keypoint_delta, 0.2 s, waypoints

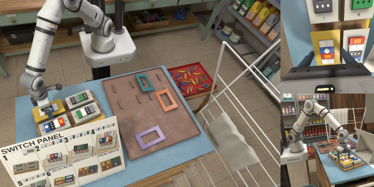R -383 863 485, 0 100 -1, 52 -1 -86, 92. Base. Camera 1779, 8 81 58, 99 -10 0

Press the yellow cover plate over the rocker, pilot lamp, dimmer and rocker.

R501497499496499508504500494 B500500500
